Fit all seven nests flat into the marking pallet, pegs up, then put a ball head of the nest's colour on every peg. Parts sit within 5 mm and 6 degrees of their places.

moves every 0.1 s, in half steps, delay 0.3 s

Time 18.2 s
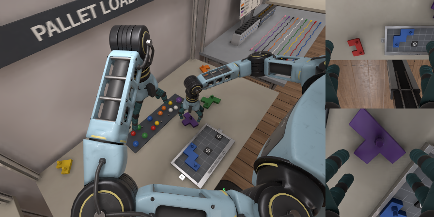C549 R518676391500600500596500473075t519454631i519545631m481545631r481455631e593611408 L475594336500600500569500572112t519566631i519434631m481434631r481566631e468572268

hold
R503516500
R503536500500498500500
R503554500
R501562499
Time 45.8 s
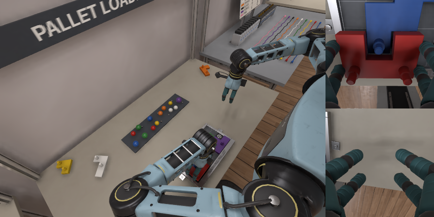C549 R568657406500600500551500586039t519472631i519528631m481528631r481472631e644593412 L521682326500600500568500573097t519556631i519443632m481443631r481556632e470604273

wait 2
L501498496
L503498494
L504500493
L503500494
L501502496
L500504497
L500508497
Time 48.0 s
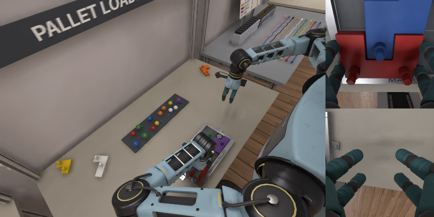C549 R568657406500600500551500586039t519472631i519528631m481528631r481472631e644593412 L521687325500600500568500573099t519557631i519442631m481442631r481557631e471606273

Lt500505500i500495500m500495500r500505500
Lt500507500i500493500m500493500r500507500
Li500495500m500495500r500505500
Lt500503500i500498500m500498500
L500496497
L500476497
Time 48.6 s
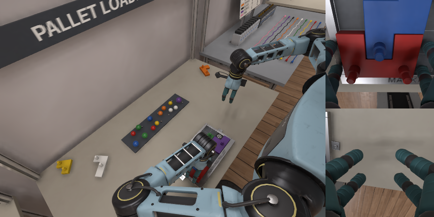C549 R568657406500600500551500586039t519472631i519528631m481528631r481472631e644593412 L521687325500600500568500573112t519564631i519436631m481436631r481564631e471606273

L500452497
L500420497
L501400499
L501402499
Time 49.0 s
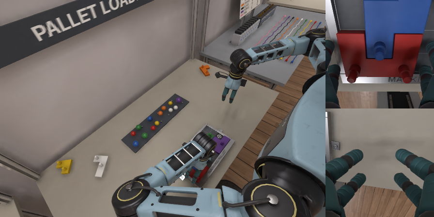C549 R568657406500600500551500586039t519472631i519528631m481528631r481472631e644593412 L521685325500600500568500573112t519566631i519435631m481435631r481565631e470605273

L501420499497502500500
L500450497
L500474497
hold
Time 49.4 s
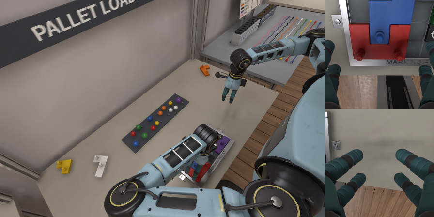C549 R568657406500600500551500586039t519472631i519528631m481528631r481472631e644593412 L521670325500600501568500573112t519566631i519435631m481435631r481565631e468599271

hold
hold
hold
B502498500
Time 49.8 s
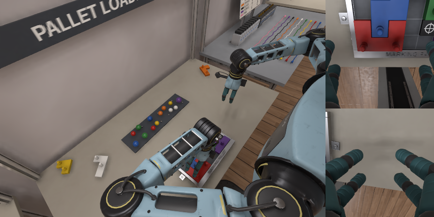C549 R568657406500600500551500586039t519472631i519528631m481528631r481472631e644593412 L521666325500600499569500573112t519566631i519435631m481435631r481565631e468597272

B508492500
B517483501
B526474502
B533466502
L503500508 B539461502
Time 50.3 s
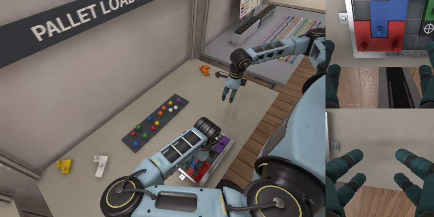C549 R568656408500600501551499586039t519472631i519528631m481528631r481472631e644593418 L521665327500600500569500573112t519566631i519435631m481435631r481565631e468597277

B543457503
B545455503
B545455503
B543457502
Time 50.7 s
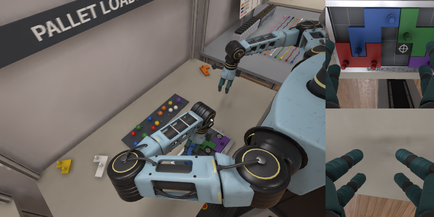C549 R567657430500600500550500587039t519472631i519528631m481528631r481472631e642593441 L520666349500600499568501573112t519566631i519435631m481435631r481565631e468597299

B539460502
B534466502
B527473502
B518482501
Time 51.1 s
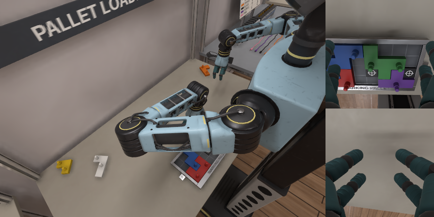C549 R566657457500600500549500587039t519472631i519528631m481528631r481472631e641593468 L519666376500600499568501574112t519566631i519435631m481435631r481565631e467597324

B509491501
hold
hold
hold
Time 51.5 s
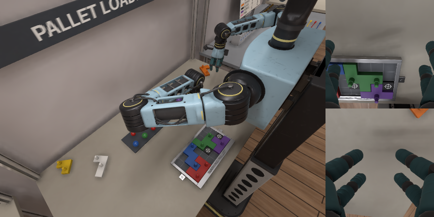C549 R565657472500600500549500587039t519472631i519528631m481528631r481472631e640593480 L519666391500600499567501574112t519566631i519435631m481435631r481565631e467597335

hold
hold
hold
hold
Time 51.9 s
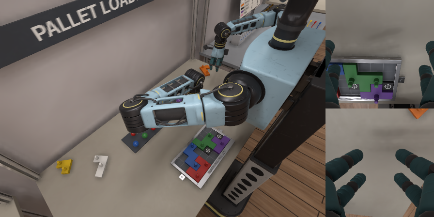C549 R565656471500600501549499587039t519472631i519528631m481528631r481472631e640593480 L519665389500600499567500574112t519566631i519435631m481435631r481565631e467597336

hold
R494508514500486500500t500505500i500495500m500495500r500505500 L480496489500490500500t500492501i500507500m500507500r500493500
R486518540500468500500 L455490483500480500500t500487501i500512500m500512500r500488500
R474534573500442500500i500495500m500495500r500505500 L420484473500464500500t500488500
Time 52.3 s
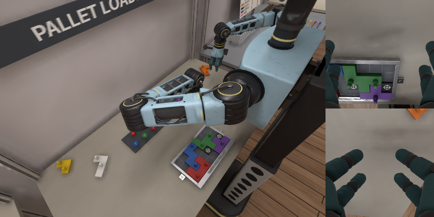C549 R565657472500600500549500587039t519472631i519528631m481528631r481472631e640593480 L519665390500600499567501574112t519566631i519435631m481435631r481565631e467597336

R466546599500420500500t500504500i500496500m500495500r500505500 L390478460501450501500t500490499i500510499m500511499r500490499
R458554617500406500500t500506499i500490498m500491498r500510498 L367474451501440501500t500490499i500510499m500510499r500490499
R456558626501398501500t500502500i500498500m500498500r500502500 L357472447501434501500t500489500i500511500m500511500r500489500
R457558627501398501500t500506498i500490497m500490497r500510497 L357470447500434500500t500488500i500512500m500512500r500488500
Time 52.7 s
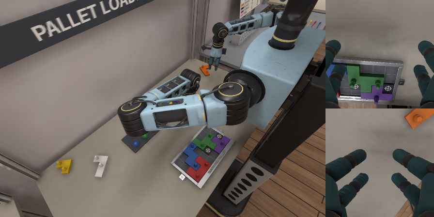C549 R562660479500600500530500595030t519477631i519523631m481524631r481477631e637595481 L510664387500600499557500582091t519553632i519446632m481446632r481555632e466594324

R458556623503400503500t500499501i500503501m500502501r500497501 L366472450499436501500t500488500i500512500m500513500r500488500
R467546603503418503500 L388476458499448501500t500488500i500512500m500512500r500488500
R476534578503438503500 L418482469500462503500t500490500i500512500m500512500r500488500
R487520547504462501500 L452488480500476503500t500495500i500505500m500505500r500495500
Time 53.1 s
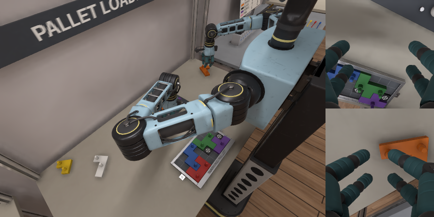C549 R555670499501600499475502597018t519482630i519516630m481517630r481484630e626599483 L487659380501600500524500597066t519540631i519458631m481458631r481543631e470590305

R494508523i500501500r500499500 L477494489t500497500i500505500m500505500r500495500
Lt500497499i500504499m500504499r500496499
Lt500493499i500511498m500511498r500489498
Lt500498499i500504499m500504499r500496499
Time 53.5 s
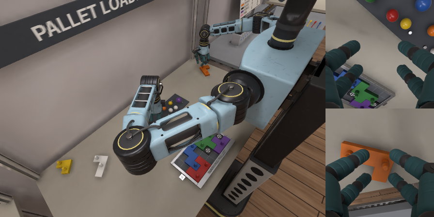C549 R551676512501600499444501583024t519480631i519520631m481520631r481480631e619602483 L474657375500600500503500600045t519530631i519469631m481469631r481532631e473589299

Lt500501501i500500501m500499501r500500501
Lt500503501m500496501r500503501
Li500497501
L503500500
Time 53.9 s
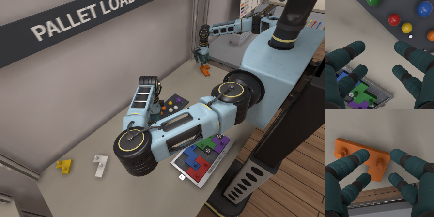C549 R551676512500600500443500582024t519480631i519520631m481520631r481480631e619602483 L473657375500600500502500600035t519526630i519475630m481475630r481526630e473589299

hold
L503500500
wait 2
R501514499
R501528501
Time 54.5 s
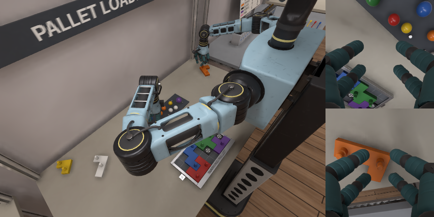C549 R551676512500600500443500582024t519480631i519520631m481520631r481480631e619602483 L474657375500600500502500600040t519528631i519472631m481472631r481528631e473589300

R501542501
R503548500
R501544499
R501534499
R501520499
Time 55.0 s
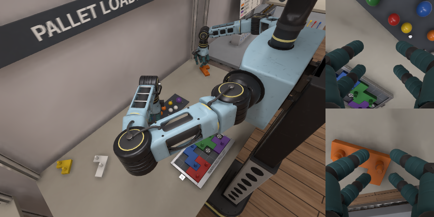C549 R551681513500600500443500582024t519480631i519520631m481520631r481480631e618604483 L474657375500600500502500600040t519528631i519472631m481472631r481528631e473589300

hold
hold
Rt500505500i500495500m500495500r500505500
hold
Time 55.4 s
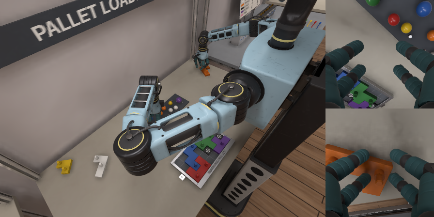C549 R551686513500600500443500582024t519480631i519520631m481520631r481480631e616606482 L474657375500600500502500600040t519528631i519472631m481472631r481528631e473589300

Rt500506500i500495500m500495500r500505500
Rt500506500i500495500m500494500r500505500
Rt500506500i500495500m500495500r500505500
Rt500506500i500495500m500494500r500501500
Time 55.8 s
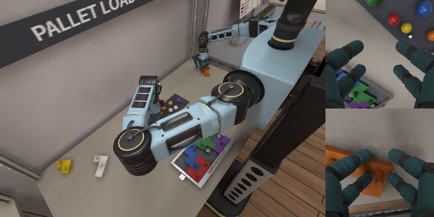C549 R551686513500600500443500582017t519484631i519517631m481517631r481483631e616606482 L474657375500600500502500600040t519528631i519472631m481472631r481528631e473589300

Rt500506500i500495500m500500499
Rt500506500i500495500m500500499
Ri500495500
Ri500495500
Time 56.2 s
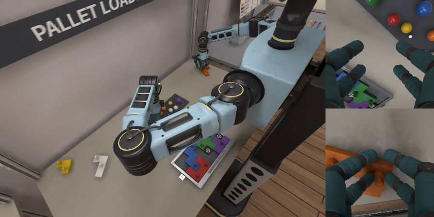C549 R551686513500600500443500582006t519490631i519512631m481514632r481485632e616606482 L474657375500600500502500600040t519528631i519472631m481472631r481528631e473589300

Rt500504498i500495498m500494498r500507498
Rt500512494i500483491m500481492r500519492
Rt500520487i500471480m500469482r500532482
Rt500525483i500465472m500462474r500538474
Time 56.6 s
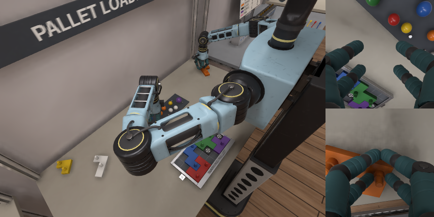C549 R551686513500600500443500582000t519494632i519508632m481515631r481485632e616606482 L474657375500600500502500600040t519528631i519472631m481472631r481528631e473589300

hold
Rt500523484i500466473
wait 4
R501498496
hold
hold
R501498499
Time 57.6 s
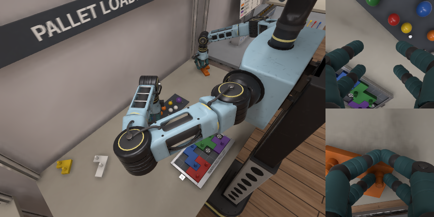C549 R551686513500600500443500582000t519497630i519506630m481512631r481487631e617606482 L474657375500600500502500600040t519528631i519472631m481472631r481528631e473589300

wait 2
R501474499
R501446496
R500414489500502500500
R500400472500506500500
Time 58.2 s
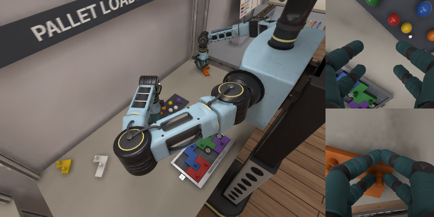C549 R551686513500600500443500582000t519497630i519506630m481512631r481487631e617605482 L474657375500600500502500600040t519528631i519472631m481472631r481528631e473589300

R496412431500514500500
R492440387499524499500
R488468351499532499500e513488501
R485486334497538497500e497500500
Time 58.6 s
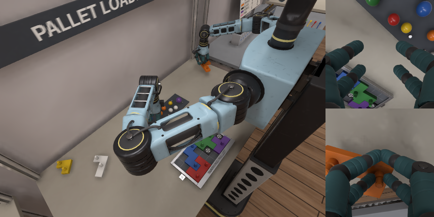C549 R550672509500600501445499584000t519497630i519506630m481512631r481487631e621600483 L474657375500600500502500600040t519528631i519472631m481472631r481528631e473589300

R485494326496540499500
R485498323496540499500
R485498323497540500500
R487500322497538500500
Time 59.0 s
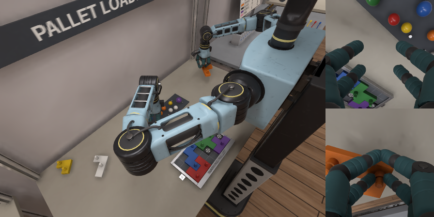C549 R547668484500600501462499593000t519497630i519506630m481512630r481487631e623600483 L474657375500600500502500600040t519528631i519472631m481472631r481528631e473588300

R485500323497538500500
R487500325497538500500
R487498325497540500500
R487498325497540500500
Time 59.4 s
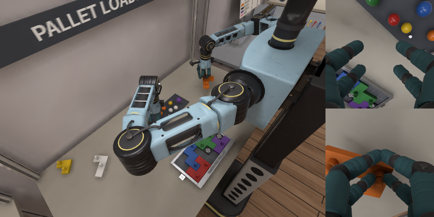C549 R544668456501600500484500599000t519497630i519506630m481512630r481487631e615604482 L474657375500600500502500600040t519528631i519472631m481472631r481528631e473588300

R487498325497540500500
R485498326497540500500
R487498327497540500500
R487498327497538500500
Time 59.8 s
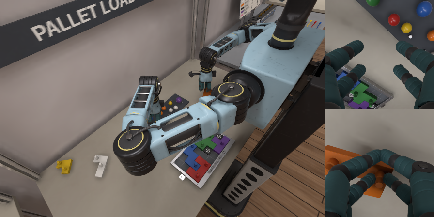C549 R541668427501600499506501600000t519497630i519506630m481512630r481487631e599613477 L473657375500600500502500600040t519528631i519472631m481472631r481528631e473588300

R487500330497538500500
R488504340497536500500m500464475
R492522373497530503500
R498540409497520503500
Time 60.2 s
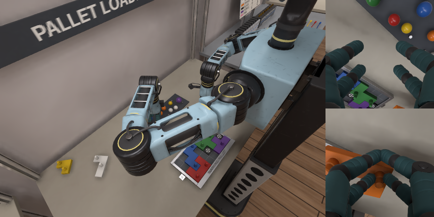C549 R538668399501600498527501596000t519497630i519506630m481512630r481487631e580622463 L473657375500600500502500600040t519528631i519472631m481472631r481528631e473588300

R500554452
R502558479
R503544494499502501500
R503524500
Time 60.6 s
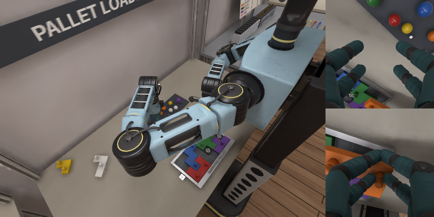C549 R536674381501600498540502591000t519497630i519506630m481512630r481487631e572627450 L473657375500600500502500600040t519528631i519472631m481472631r481528631e472588300

hold
hold
hold
hold
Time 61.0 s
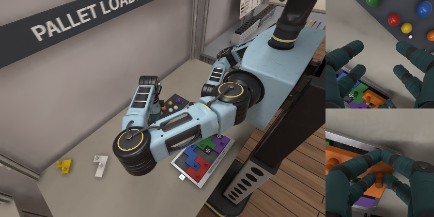C549 R536679380500600497541502591000t519497630i519506630m481512630r481487631e573628449 L473657375500600500502500600040t519528631i519472631m481472631r481528631e472588300

hold
hold
R503498503
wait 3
R503500500
R503504500
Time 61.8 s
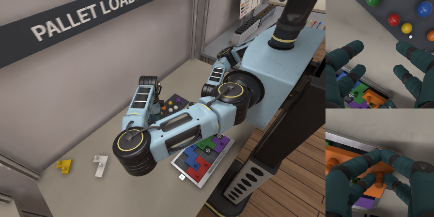C549 R536679381500600497541503591000t519497630i519506630m481512630r481487631e573628449 L473657375500600500502500600040t519528631i519472631m481472631r481528631e472588300

R503508503
R503510503499500501500
R503512503
R503512500
R504512499
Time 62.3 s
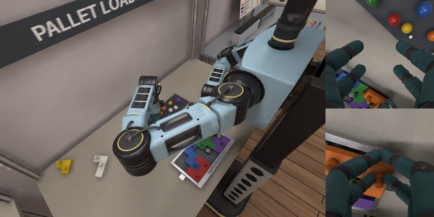C549 R536680381500600497541503591000t519497630i519506630m481512630r481487631e573629449 L473657375500600500502500600040t519528631i519472631m481472631r481528631e472588300

R504512499
R503512500
R503512500
R503510500
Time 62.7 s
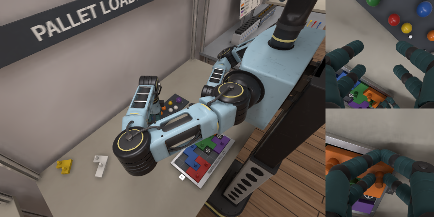C549 R536683381500600497541503591000t519497630i519506630m481512630r481487631e574629449 L473657375500600500502500600040t519528631i519472631m481472631r481528631e472588300

R503506500
hold
hold
Rt500522485i500466474r500536475
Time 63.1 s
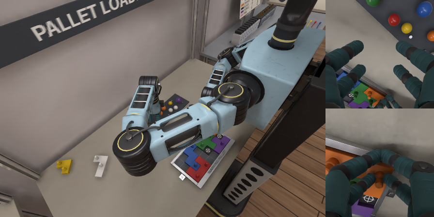C549 R536685381499600497541503591000t519497630i519506630m481512630r481487631e574630449 L473657375500600500502500600040t519528631i519472631m481472631r481528631e472588300

Rt500514491i500475483m500473484r500528484
Rt500497498i500496495m500492495r500509495
Rt500484501i500512500m500507500r500494500
Rt500484501i500515501m500509500r500492500
R503500500t500487502m500509501r500492500
hold
Rm500502501r500499501
